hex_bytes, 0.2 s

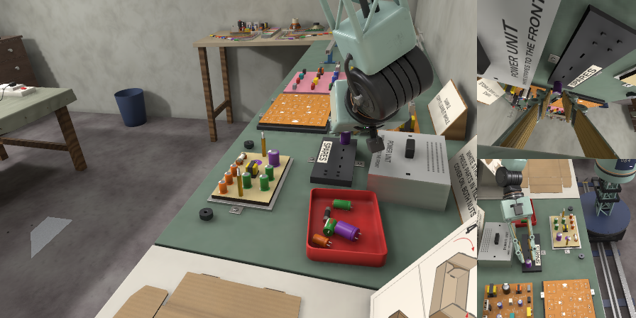R 230 351 760, 9 58 81, -100 2 10, 33. Camera 417, -4 48 88, 100 9 0

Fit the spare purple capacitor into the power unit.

75D8037A873A86B63BCF5
